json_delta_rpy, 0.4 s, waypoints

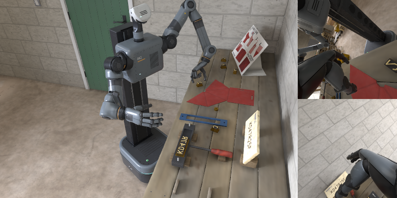R 560 -312 354, 29 94 -16, 95 -27 13, 96, tips 17 -13 122, 29 106 123, 6 107 125, -18 107 121. L 294 315 117, 39 -17 -91, 48 88 5, 46, tips 17 -4 123, 27 -89 125, 6 -44 75, -13 -40 67. Base. Camera 1228 -823 1056, -65 47 -60, 63 77 -8

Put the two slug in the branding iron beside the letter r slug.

{"right": {"position": {"x": 0.0, "y": 0.4, "z": 0.3}, "rotation": {"roll": -0.1, "pitch": 0.0, "yaw": 0.0}}, "left": {"position": {"x": -85.0, "y": 84.7, "z": -36.0}, "rotation": {"roll": -13.5, "pitch": -3.7, "yaw": 13.3}, "thumb": {"thumb_x": 0.1, "thumb_y": -0.9, "thumb_z": 0.0}, "index": {"index_x": 0.2, "index_y": 0.7, "index_z": -0.1}, "middle": {"middle_x": 0.0, "middle_y": 0.2, "middle_z": -0.4}, "ring": {"ring_x": 0.0, "ring_y": 0.0, "ring_z": 0.1}}}
